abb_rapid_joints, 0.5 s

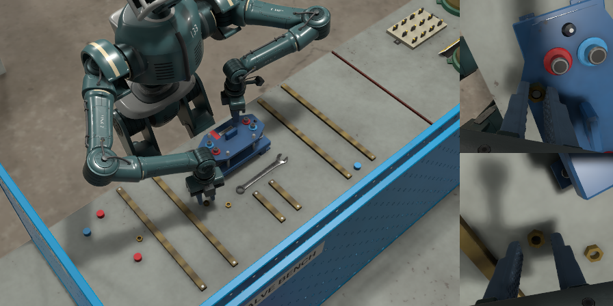R joints 81 37 -107 108 -104 71 -89, 400 -134 847, 0 0 -100, 29 96 0, 31. L joints 96 35 -105 139 84 -79 163, 264 103 954, 0 0 -100, 86 -50 0, 17. Torso joints 426. Base. Camera 1197 -698 2364, -47 39 -80, 64 77 0
T_ROB_R: MoveAbsJ [81.3,37.2,-106.9,107.8,-103.9,71.2,-89.1], vmax, fine, tool0;
T_ROB_R: g_MoveTo 31.4;
T_ROB_L: MoveAbsJ [95.7,35.5,-105.0,138.8,84.3,-78.9,163.1], vmax, fine, tool0;
T_ROB_L: g_MoveTo 16.9;
Set_torso [425.6];
Set_base [0.0,0.0,0.0];

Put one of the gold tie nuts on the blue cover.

T_ROB_R: MoveAbsJ [81.7,37.0,-107.4,107.7,-103.5,70.9,-89.1], vmax, fine, tool0;
T_ROB_L: MoveAbsJ [97.7,35.2,-107.8,138.8,83.9,-76.5,102.3], vmax, fine, tool0;
T_ROB_L: g_MoveTo 0.2;
